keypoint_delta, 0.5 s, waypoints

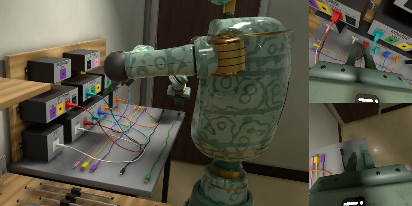R 161 451 1528, 14 74 65, 98 1 -22, 24. L -171 322 1185, -67 74 0, 0 0 100, 24. Base. Camera 531, 2 29 96, 100 -7 0

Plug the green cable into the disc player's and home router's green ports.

R500500500 L568558425506501401556500416 B500500500
